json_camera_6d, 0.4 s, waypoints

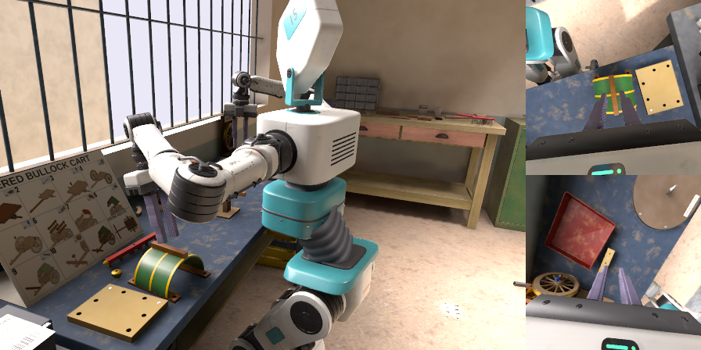R -93 -121 1499, -4 95 30, 100 7 -7, 26. L -227 143 882, 18 97 18, -48 25 -84, 29. Base. Camera 1334, 4 -95 -31
{"right": {"position": [-0.093, -0.121, 1.499], "rotation": [0.084, -0.300, 0.950, 0.995, 0.068, -0.067], "gripper": 0.026}, "left": {"position": [-0.227, 0.143, 0.882], "rotation": [0.860, -0.069, -0.506, -0.476, 0.248, -0.844], "gripper": 0.029}, "base": [0.000, 0.000, 0.000]}

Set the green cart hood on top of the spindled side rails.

{"right": {"position": [-0.093, -0.121, 1.499], "rotation": [0.084, -0.300, 0.950, 0.995, 0.068, -0.067], "gripper": 0.026}, "left": {"position": [-0.227, 0.169, 0.890], "rotation": [0.862, -0.077, -0.502, -0.469, 0.256, -0.845], "gripper": 0.029}, "base": [0.000, 0.000, 0.000]}
